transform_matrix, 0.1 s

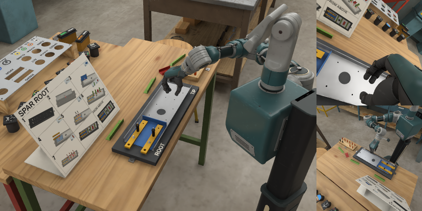R 466 61 130, 0 1 -100, 93 36 1, 24, tips 15 27 124, 24 67 125, 6 66 125, -10 40 66, -21 39 59. Base. Camera -437 768 1013, 63 -44 -64, -58 -82 0
matrix: -0.356 0.934 0.003 0.466 0.934 0.356 0.006 0.061 0.004 0.005 -1.000 0.130; gripper: 0.024; thumb: 0.015 0.027 0.124; index: 0.024 0.067 0.125; middle: 0.006 0.066 0.125; ring: -0.010 0.040 0.066; little: -0.021 0.039 0.059
base: 0.000 0.000 0.000

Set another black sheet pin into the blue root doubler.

matrix: -0.307 0.952 0.006 0.498 0.952 0.307 0.006 0.017 0.004 0.007 -1.000 0.127; thumb: 0.015 0.028 0.124; ring: -0.010 0.041 0.066
